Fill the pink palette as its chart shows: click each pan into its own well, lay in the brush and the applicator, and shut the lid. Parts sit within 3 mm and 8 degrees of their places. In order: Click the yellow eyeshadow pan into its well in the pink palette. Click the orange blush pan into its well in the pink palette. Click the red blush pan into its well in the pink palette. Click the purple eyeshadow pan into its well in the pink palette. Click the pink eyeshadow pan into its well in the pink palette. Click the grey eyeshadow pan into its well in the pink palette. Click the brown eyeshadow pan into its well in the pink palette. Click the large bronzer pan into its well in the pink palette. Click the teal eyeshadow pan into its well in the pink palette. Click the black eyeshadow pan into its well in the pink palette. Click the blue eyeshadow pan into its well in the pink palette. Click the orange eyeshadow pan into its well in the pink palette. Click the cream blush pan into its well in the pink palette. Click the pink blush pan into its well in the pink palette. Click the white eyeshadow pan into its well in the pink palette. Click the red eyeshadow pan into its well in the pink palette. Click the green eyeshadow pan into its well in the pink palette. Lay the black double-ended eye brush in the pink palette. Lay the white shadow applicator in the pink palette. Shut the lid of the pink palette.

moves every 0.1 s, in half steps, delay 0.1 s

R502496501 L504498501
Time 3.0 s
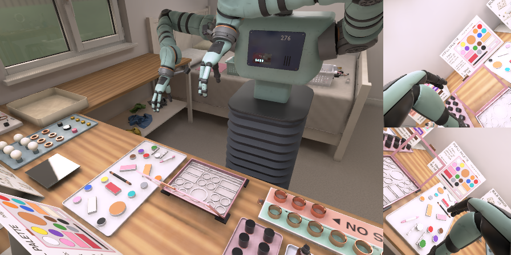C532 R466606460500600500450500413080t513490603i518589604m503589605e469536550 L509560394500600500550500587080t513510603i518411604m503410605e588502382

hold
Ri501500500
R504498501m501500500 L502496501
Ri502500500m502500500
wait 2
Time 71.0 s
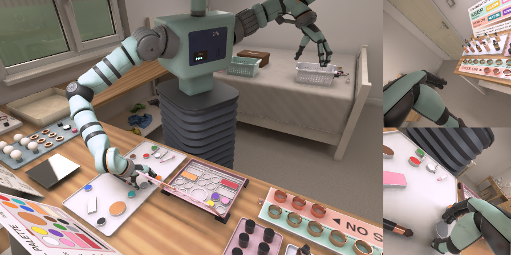C532 R447658400500600500582500558039t512514604i520565606m505565605e395579437 L596560440500600500448500585080t513510603i518411604m503410605e627508522

Rt500503500i500497500m500497500
Rt500509500i500491500m500492500
Rt500512500i500488500m500488500
Rt500503500i500498500m500499500
Rt501507499i499497499m500497499
Rt501511497i499496498m500497498
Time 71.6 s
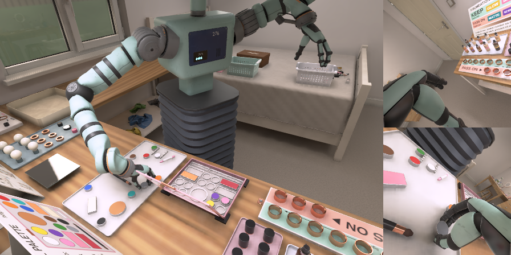C532 R447658400500600500582500558025t512521605i521558606m505558605e395579437 L596560440500600500447500585080t513510603i518411604m503410605e627508522

Ri499494498m500495498
Rt501511497i499493498m500494498
hold
Rm500495499
Ri499494499
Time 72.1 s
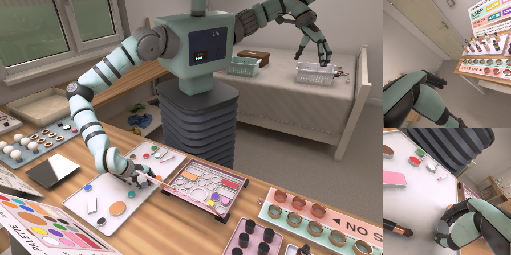C532 R447658400500600500582500558021t512523604i520557605m505557605e395579437 L596560440500600500447500585080t513510603i518411604m503410605e627508522

R501494503
R502486504
R507478504500502500500
R520466506500504500500
R537460510500506500500
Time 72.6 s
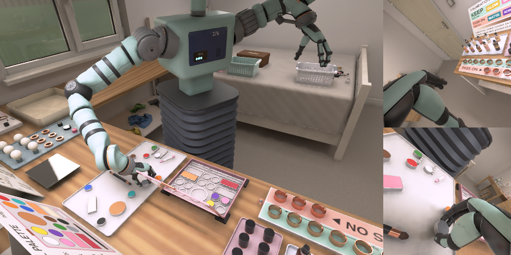C532 R450654401499600500582501557021t512523604i520557605m505557605e394577437 L595560440500600500447500585080t513510603i518411604m503410605e627508522

R561472516500508500500
R584488521501508498500e521536497
R592500524501508498500
R593502522
R596500514
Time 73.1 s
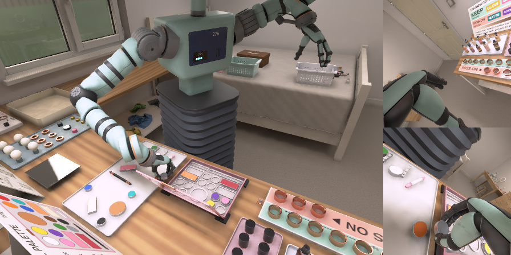C532 R471651405499600500586501551021t512523604i520557605m505557605e400585435 L596560440500600500447500585080t513510603i518411604m503410605e627508522

R597498508
R596496503498496499500
R595496500498494499500
R597496501500494500500
R594496502500494500500
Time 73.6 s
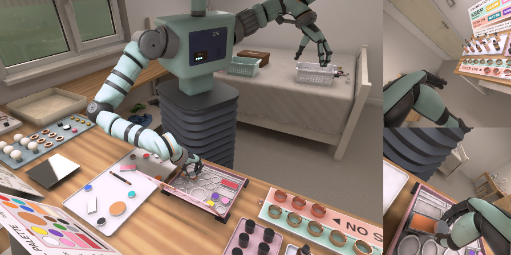C532 R498651406499600500584501554021t512523604i520557605m505557605e418595425 L596560440500600500447500585080t513510603i518411604m503410605e627508522

R580496502499494497500
R563496503499496497500
R544496502
R529498502500498500500
R515498503
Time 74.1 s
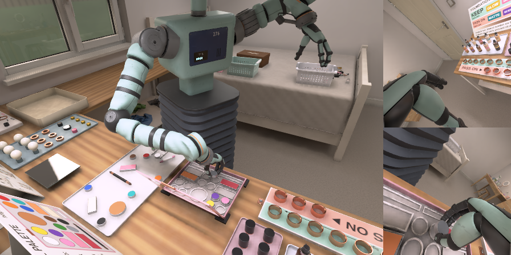C532 R514652406499600500582500557021t512523604i520557605m505557605e432599419 L596560441500600500447500585080t513510603i518411604m503410605e627508522

hold
Rt500510498m500494498
hold
R499500502
R498512499498500499500
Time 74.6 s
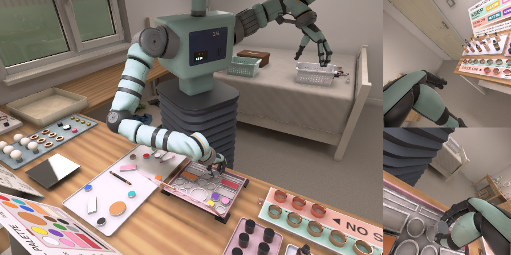C532 R515652405499600500582500558021t512523604i520557605m506557605e432599419 L596560441500600500447500585080t513510603i518411604m503410605e627508522

R497522501
R499520502
R499512502t501508498i500496499m500496499
R499504502t500503500i500499500m500499500
Rt500499500i500501500m500501500
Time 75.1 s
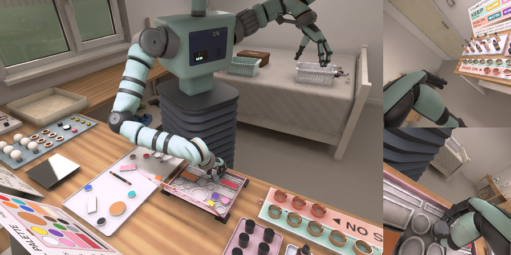C532 R515657405500600500582500558022t512522604i520557605m506557605e433600420 L596560440500600500447500585080t513510603i518411604m503410605e627508522

Rt500499500i500501500m500501500
Rt500498500i500502500m500502500
Rt500498500i500502500m500502500
hold
Rt500498500
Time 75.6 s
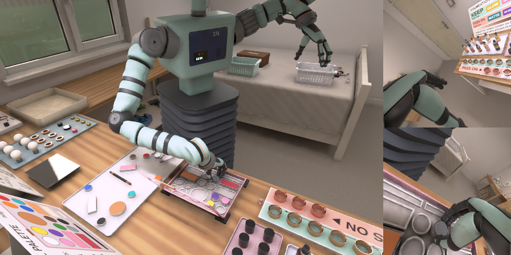C532 R515656405500600500582500558028t511519605i520560605m506560605e433600420 L596560441500600500447500585080t513510603i518411604m503410605e627508522

Rt501499500
R499488502t501499500
R499478502t501504500i500497500m500497500
R499482502t501506500i500495500m500495500
Ri500495500
Rt500505500i500494500m500495500
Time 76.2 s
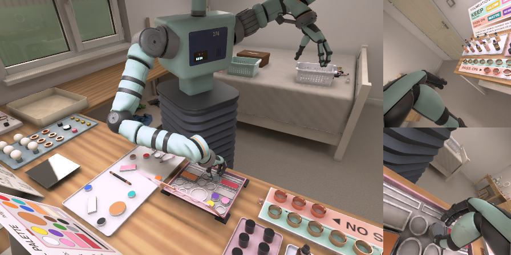C532 R515654405500600500582500558022t513522605i520557605m506557605e432599420 L596560441500600500447500585080t513510603i518411604m503410605e627508522

Rt500502499i500498499m500499499
Rt500507498i499496499m500496499
R499498502t500501500i500499500m500499500
R499502502t500504499i500497500m500497500
R499508502t500506498i500496499m499497499
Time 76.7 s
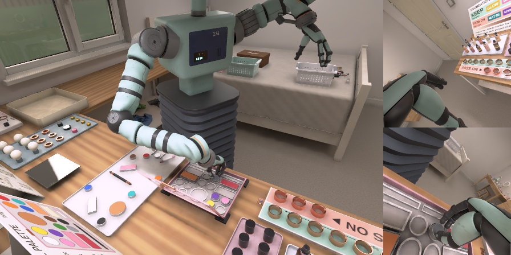C532 R515654405500600500582500558012t513528604i520552605m506553605e432600420 L596560441500600500447500585080t513510603i518411604m503410605e627508522

R499508502t500499500i500501500m499500500
R499506502i500502501m500501501
R499504502t500495502
Rt500500501i500500501m500499500
Rt500505499i500498499m500497499
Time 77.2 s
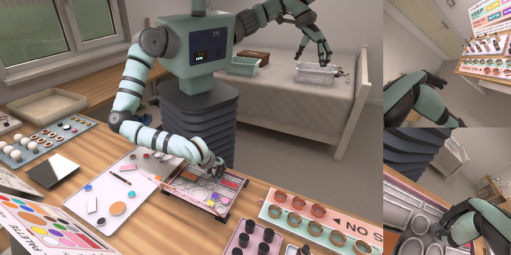C532 R515655405500600500582500557009t513529603i520550605m505551605e433600420 L596560441500600500447500585080t513510603i518411604m503410605e627508522

Rt500505499i500499500m500498499
R497502501t500504499i500500499
R490492505t500499500i500504501m500504501
R479478510t500490501i501510501m500511502
R465466518500502500500t500483501i500515501m500515501e460492514
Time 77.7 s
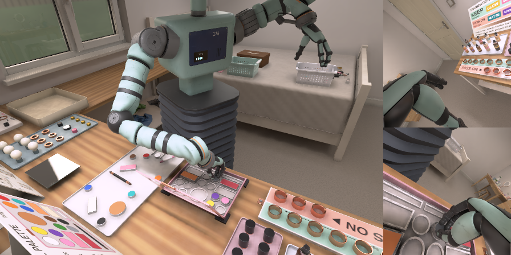C532 R513654406500600500582500558008t513531603i520551605m505551604e430599420 L596560440500600500448500585080t513510603i518411604m503410605e627508522

R449466524t500485501
R429478532501502498500m500507500
R414492537501504498500i500503500
R408504538500504500500
R407508540502504501500
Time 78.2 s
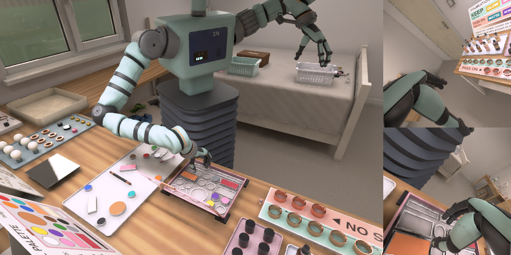C532 R495649414501600499584500555038t513514605i520565605m505565605e410594431 L596560441500600500448500585080t513510603i518411604m503410605e627508522

R408508538
R410506539500504500500
R409502541
R407500540501502503500
R408498538501504503500
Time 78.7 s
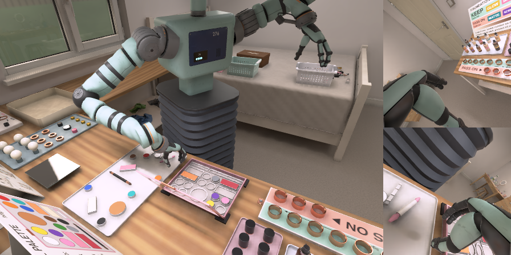C532 R470651425501600499585500552038t513514605i520565605m505565605e392581447 L596560440500600500448500585080t513510603i518411604m503410605e627508522

R410496539500504500500
R410496539500504500500e461446563
R409496541
R409494541501504503500
R411494538
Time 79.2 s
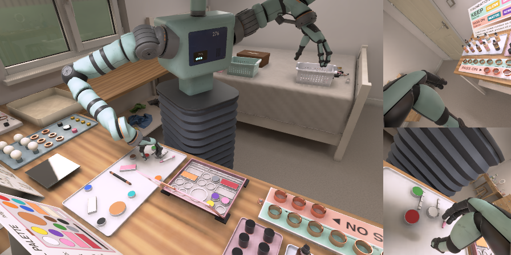C532 R445650435501600500587500549038t513514605i520565605m505565605e381565464 L596560440500600500448500585080t513510603i518411604m503410605e627508522

R424496532500502500500
R439496527500502500500
R456496519
R471496512499502502500
R486498507
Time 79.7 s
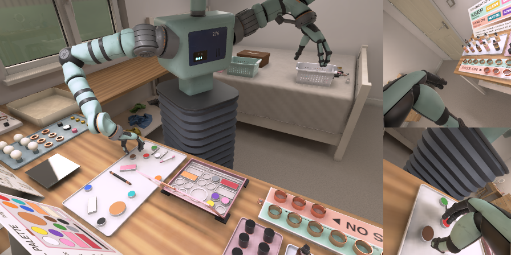C532 R428650443501600499588500547038t513514605i520565605m505565605e379556473 L595560441500600500447500585080t513510603i518411604m503410605e627508522

hold
R501498503502500501500
hold
R500500500
R503516499
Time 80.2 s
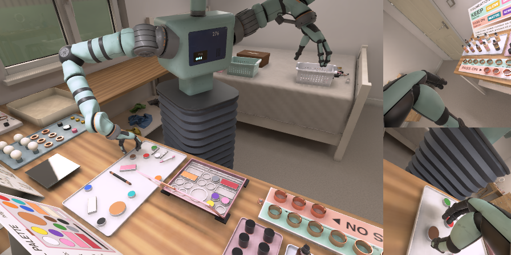C532 R427650443500600500589500547038t513514605i520565605m505565605e379556473 L595560441500600500448500585080t513510603i518411604m503410605e627508522

R503534499
R503534499
R500524500
R499510502502500501500
R502500501
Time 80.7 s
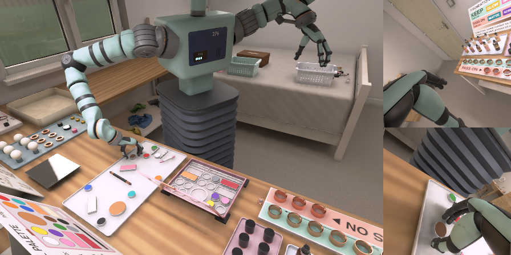C532 R427658443500600500589500547038t513514605i520565605m505565605e380563472 L595560441500600500448500585080t513510603i518411604m503410605e627508522

hold
Rt500504500i500497500m500497500
Rt500510500i500491500m500491500
Rt500507500i500492500m500493500
Rt500506499i500497499m500498499
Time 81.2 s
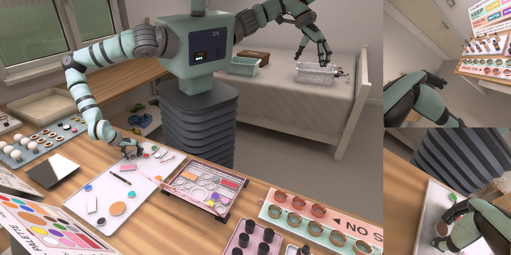C532 R427658443500600501589500546028t513519605i520560606m505560606e380563472 L595560441500600500447500585080t513510603i518411604m503410605e627508522

Rt500501500i500498500m500498500
Rm500499500
Rt500504499i500496499m500497499
Rt501510498i499494499m500495499
Rt501513496i499494498m500494498
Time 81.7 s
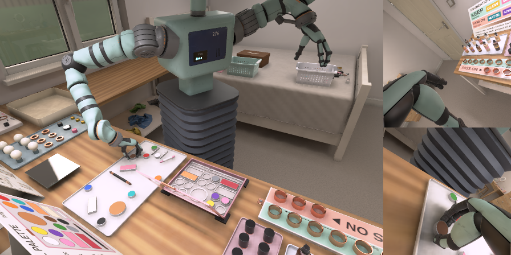C532 R427658443500600501589500546023t513521605i520557605m505557605e380563472 L595560441500600500448500585080t513510603i518411604m503410605e627508522

Rt501512497
Rt501512497i499493498
hold
hold
R504488501i499493499
